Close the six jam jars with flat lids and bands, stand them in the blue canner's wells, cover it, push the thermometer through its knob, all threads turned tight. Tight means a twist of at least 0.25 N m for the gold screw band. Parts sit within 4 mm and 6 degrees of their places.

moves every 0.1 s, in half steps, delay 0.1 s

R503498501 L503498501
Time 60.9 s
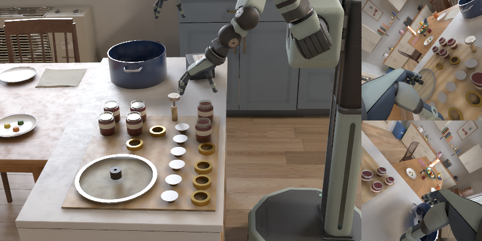C530 R480657725501600500400501509081t513490603i518589604m503590605r489590602e562596760 L503681617501600500599499490081t513510603i518411604m503411605r489410602e557592654

R503492501 L503492501
R503478501e497484499 L503478501e498484501
R504462502e497466499 L501462502e498466501
R504454502e497456499 L502454503e497456499
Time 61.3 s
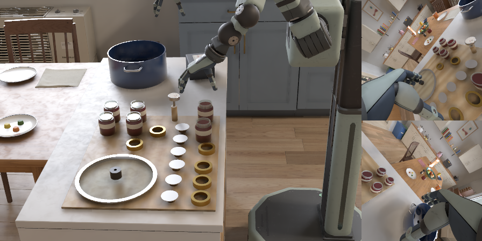C530 R480653725501600500400501509081t513490603i518589604m503590605r489590602e562592760 L503677617501600500599499490081t513510603i518411604m503411605r489410602e557589654

R504460502e496460500 L504460502e494460499
R501472502e494470499 L503472501e493470500
R501490502 L503488501
hold
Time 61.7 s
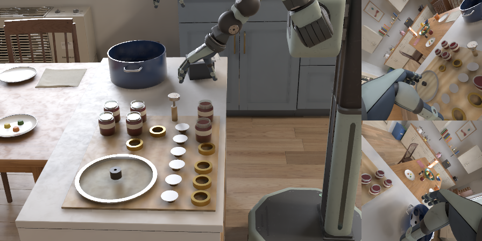C530 R480647725501600500400501509081t513490603i518589604m503590605r489590602e562586760 L504671617501600500599499490081t513510603i518411604m503411605r489410602e557582654

hold
hold
hold
B500502502
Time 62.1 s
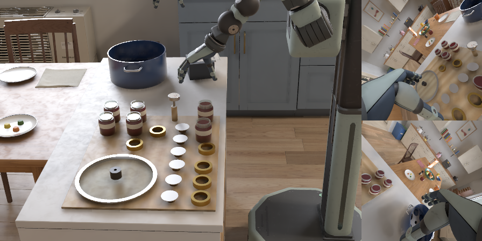C530 R480647725501600500400501509081t513490603i518589604m503590605r489590602e562586760 L504671617501600500599499490081t513510603i518411604m503411605r489410602e557582654

B502509509
B506520519
B509532531
B511543542
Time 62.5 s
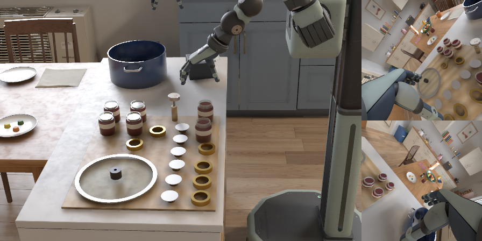C530 R478647717500600499400500506081t513490603i518589604m503590605r489590602e559586755 L505670610501600499600499493081t513510603i518411604m503411605r489410602e557582649

B512552550
B513557554
L506498498 B513558556
B513557556
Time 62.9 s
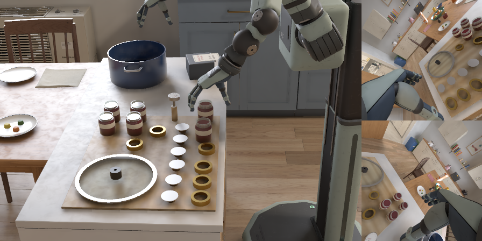C530 R469648665501600501401501489081t513490603i518589604m503590605r489590602e542586717 L514672565501600501599499510081t513510603i518411604m503411605r489410602e559582613

B512555554
B511549548
B510541539
B508531530
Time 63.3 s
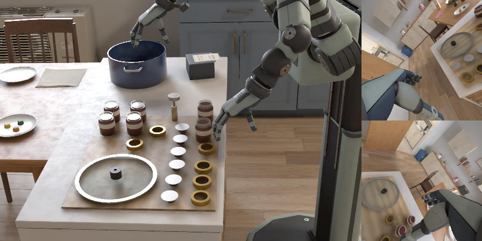C530 R469647624501600501403501475081t513490603i518589604m503590605r489590602e534586686 L528672531501600501597499524081t513510603i518411604m503411605r489410602e565582585

B505519518
hold
hold
hold
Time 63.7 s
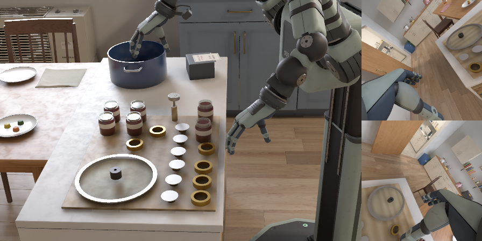C530 R470647616500600501404501472081t513490603i518589604m503590605r489590602e533586680 L531671524501600500596499527081t513510603i518411604m503411605r489410602e567582579

hold
hold
hold
hold
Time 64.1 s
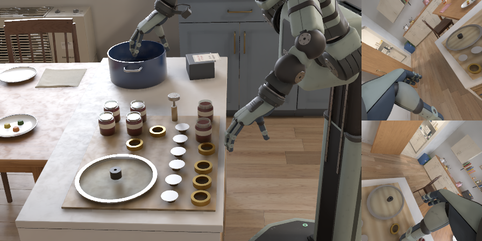C530 R470647616501600501404501472081t513490603i518589604m503590605r489590602e532586679 L531672524501600501596499527081t513510603i518411604m503411605r489410602e567582579

hold
hold
hold
hold
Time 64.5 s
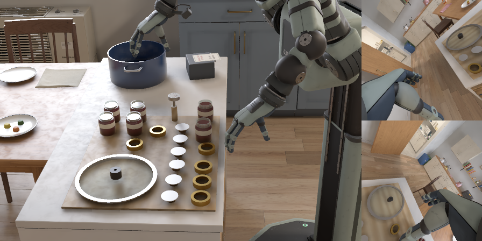C530 R470647616501600500404501472081t513490603i518589604m503590605r489590602e533586679 L531671525501600500596499527081t513510603i518411604m503411605r489410602e567582579

hold
Ri501500500r500489501
Rm501500500r500467495
Ri502500500m502500500r501448473
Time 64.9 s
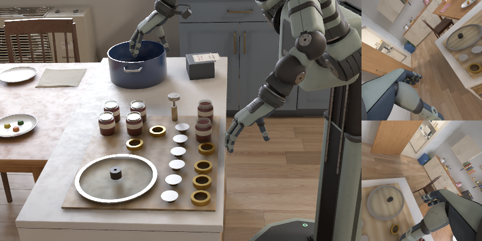C530 R470647616501600501404501472081t513490603i518589604m503590605r489576603e532586679 L531672524501600501596499527081t513510603i518411604m503411605r489410602e567582579

Rr502456458
Rr502478460
hold
hold
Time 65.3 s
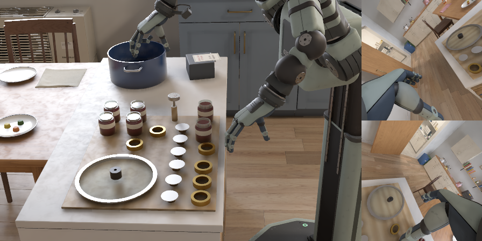C530 R470647616501600501404501472081t513489603i520589604m505590605r492534558e533586679 L531671524501600500596499527081t513510603i518411604m503411605r489410602e567582579

R507514510t500501500i500497501m500499500r500500497 L499500506508500502500
R510532522t500504501i500493501m500496500 L494504509517502504500
R515562538t500507501i500493501m500492500 L485510514531504508500
R520586549499502503500t500508501i500495500m500490500 L477514520544504510500
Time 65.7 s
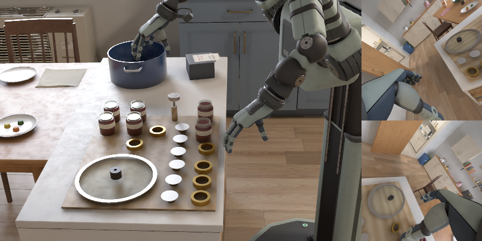C530 R471654620500600501404501472078t513493604i520582606m505586605r492534555e531587683 L529673526498599513597498526081t513510603i518411604m503411605r489410602e568583572

R525604558t500507501i500496500m500495500 L474518522554506510500
R526610562499502503500t500501500i501500500m500499500 L472520523558506513500
R528614565t500510501i500495501m500496500r500500499 L471522526561506513500
R528614565498502501500t500500499i500499500m500498500r500501500 L470522527561506513500
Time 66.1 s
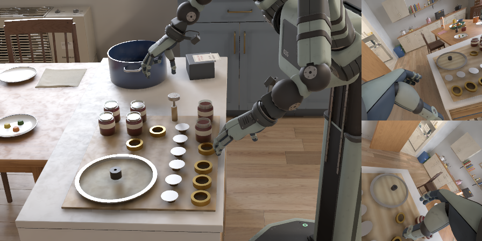C530 R476677632498600500404498473068t513500605i520580606m505580605r492534555e525592692 L523676532493585552598496521081t513510603i518411604m503411605r489410602e573590550

R526612566498502501500t500504500i500498500m500498500r500501500e456550531 L471522528561506513500
R526612566499502503500t500513500i499493500m500493500r500500499 L471522528561504513500e533590396
R527614568499500503500t500499500i500500499m500501500r500499500 L469524529561504513500e541606397
R528610565499500503500m500501500 L469524529558506513500e536618412
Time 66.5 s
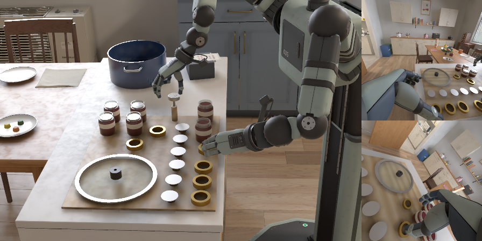C530 R481701646497600499404497474053t513509605i519574606m505575605r492534555e516603698 L516681539489553584599497515081t513510603i518411604m503411605r489410602e579608528

R528610565499502503500i500504500r500500501 L472522527555506512500e525624432
R525612565499502503500i500502500m500501500 L476520525551504512500e520624449
R522604560 L481514519537502509500e509596470
R519594552499502503500 L488508515525500505500
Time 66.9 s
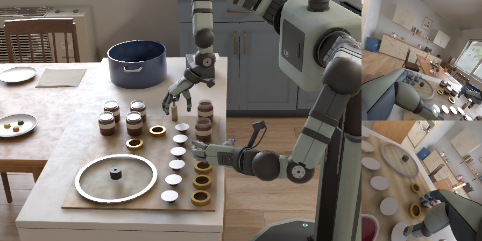C530 R487724658495600499403495475064t513501605i520578605m505578605r492534555e508620705 L510684544490519598599499511081t513510603i518411604m503411605r489410602e583632516

R513566535 L495500510512500504500
R509540521
R504516507
hold
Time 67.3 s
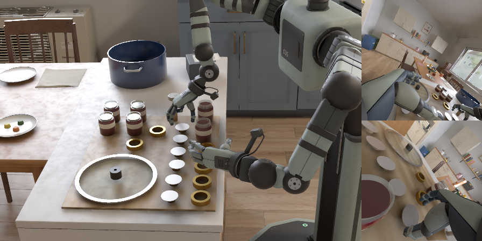C530 R488734663494600499403494476064t513501605i520578605m505578605r492534556e506629708 L509684545489514598599500511081t513510603i518411604m503411605r489410602e583636516

L502498503
hold
hold
hold
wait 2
